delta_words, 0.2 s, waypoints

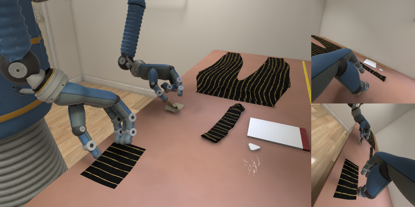R -143 422 550, 30 93 -23, 70 -4 71, 58, tips 27 33 198, 37 117 200, 7 117 199, -22 117 194. L 75 439 937, 34 54 -77, -94 25 -24, 25, tips 26 -39 198, 28 -110 200, 11 -70 120, -19 -65 107. Camera 521, 0 46 89, 100 0 0

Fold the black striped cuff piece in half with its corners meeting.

R down 5 away 8 ccw 3 tipleft 6 close 1t500500500i500500500r500500500 L left 2 up 34 away 42 tipaway 16 cw 1 tipright 6 close 1t500500500i500500500m500500500r500500500
